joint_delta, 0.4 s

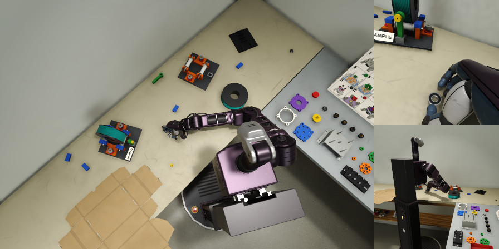R joints 42 6 -83 97 31 -50 60, 329 229 9, -32 38 -87, 77 64 0, 20, tips 13 17 91, 14 62 91, 5 37 62, -8 34 56, -18 33 50. Torso joints 693. Base. Camera -25 211 1305, 29 -6 -96, -25 -97 -1

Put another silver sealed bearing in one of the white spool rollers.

R496501499495496506498501t500499499i500501500m500500500l500500500 B500500500
